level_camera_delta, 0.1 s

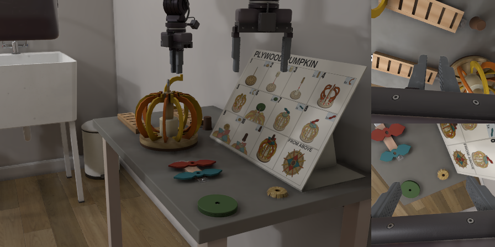R 162 124 886, -1 100 0, 100 1 7, 95. L -30 199 1346, 0 100 0, 64 -1 -77, 17. Base. Camera 1146, 0 28 96, 100 0 0

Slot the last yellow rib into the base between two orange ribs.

R500501499 L492500563500513501500 B500500500
